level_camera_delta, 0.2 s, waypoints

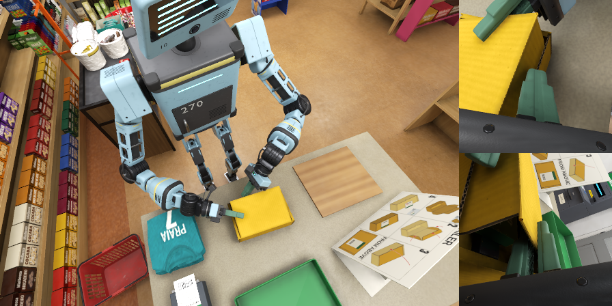R -21 856 216, 97 18 -18, 11 -95 -30, 7. L -1 853 303, -54 68 -49, -43 28 86, 0. Base. Camera 951, -7 86 51, 100 8 0

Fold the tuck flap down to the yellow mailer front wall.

R500503503501499500493 L496481514500500500501 B500500500
